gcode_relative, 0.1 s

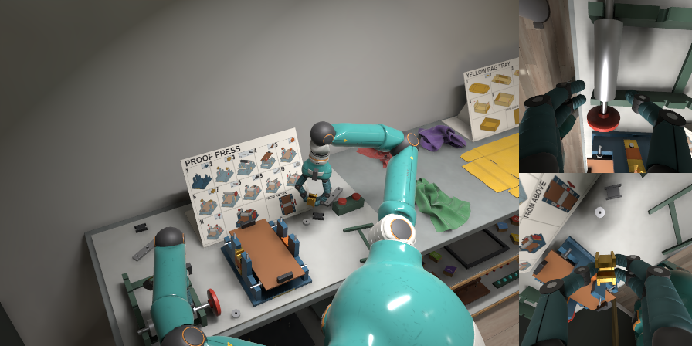R 358 -313 186, 3 11 -99, -97 -23 -5, 19, tips 0 -18 144, 12 18 146, -12 17 146. L 538 158 116, 0 0 -100, 81 -59 0, 57, tips 0 38 145, 12 -36 146, -12 -36 146. Base. Camera -9 739 1177, 36 -69 -63, -89 -46 0

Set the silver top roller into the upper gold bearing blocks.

T1 G91 G1 X6.2 Y24.8 Z1.5 A0.4 B-1.4 C7.9 S3.7
T2 G91 G1 X0.0 Y0.0 Z0.0 A0.0 B0.0 C0.0 S57.3
